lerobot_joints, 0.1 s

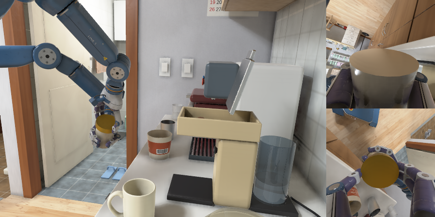R joints 140 -12 97 52 -50 -134, 558 -49 155, 0 47 -88, -25 85 46, 73, tips 0 -48 145, 12 41 147, -12 42 147. L joints 101 -11 56 58 -87 145, 536 -50 76, -49 -76 -43, 87 -42 -24, 17, tips 0 22 142, 12 -12 143, -12 -13 144. Torso joints 748. Camera 246 -855 418, 56 80 -24, 82 -57 3
{"right_j1.pos": 140.2, "right_j2.pos": -12.0, "right_j3.pos": 97.0, "right_j4.pos": 51.6, "right_j5.pos": -50.2, "right_j6.pos": -133.5, "right_grip.pos": 58, "right_thumb_x.pos": 0.0, "right_thumb_y.pos": -47.9, "right_thumb_z.pos": 145.4, "right_index_x.pos": 11.5, "right_index_y.pos": 41.4, "right_index_z.pos": 146.5, "right_middle_x.pos": -11.5, "right_middle_y.pos": 42.1, "right_middle_z.pos": 146.9, "left_j1.pos": 101.2, "left_j2.pos": -10.6, "left_j3.pos": 55.9, "left_j4.pos": 58.2, "left_j5.pos": -86.9, "left_j6.pos": 145.0, "left_grip.pos": 14, "left_thumb_x.pos": 0.0, "left_thumb_y.pos": 21.9, "left_thumb_z.pos": 142.3, "left_index_x.pos": 11.5, "left_index_y.pos": -11.9, "left_index_z.pos": 143.0, "left_middle_x.pos": -11.5, "left_middle_y.pos": -12.8, "left_middle_z.pos": 143.7, "t1.pos": 748.2}

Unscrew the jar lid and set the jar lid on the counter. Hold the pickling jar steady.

{"right_j1.pos": 140.2, "right_j2.pos": -11.9, "right_j3.pos": 97.1, "right_j4.pos": 50.8, "right_j5.pos": -50.4, "right_j6.pos": -156.1, "right_grip.pos": 46, "right_thumb_x.pos": 0.0, "right_thumb_y.pos": -17.6, "right_thumb_z.pos": 140.6, "right_index_x.pos": 11.5, "right_index_y.pos": 17.1, "right_index_z.pos": 142.5, "right_middle_x.pos": -11.5, "right_middle_y.pos": 19.4, "right_middle_z.pos": 143.6, "left_j1.pos": 98.6, "left_j2.pos": -10.7, "left_j3.pos": 49.9, "left_j4.pos": 55.6, "left_j5.pos": -90.9, "left_j6.pos": 147.1, "left_grip.pos": 1, "left_thumb_x.pos": 0.0, "left_thumb_y.pos": 2.6, "left_thumb_z.pos": 135.2, "left_index_x.pos": 11.5, "left_index_y.pos": -4.9, "left_index_z.pos": 141.0, "left_middle_x.pos": -11.5, "left_middle_y.pos": -4.8, "left_middle_z.pos": 141.8, "t1.pos": 748.3}
